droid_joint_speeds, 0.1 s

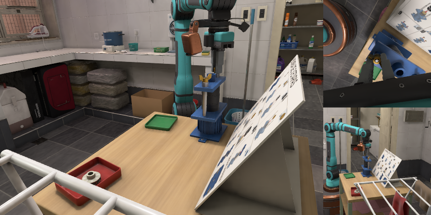R joints -17 -7 101 0 85 80, 567 154 1012, 0 0 -100, 89 46 0, 18. Camera 1333 107 1170, -91 -18 -36, -18 98 -5

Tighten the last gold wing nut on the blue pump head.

[-0.01, 0.01, -0.01, -0.02, 0.02, 0.05, 1.00]
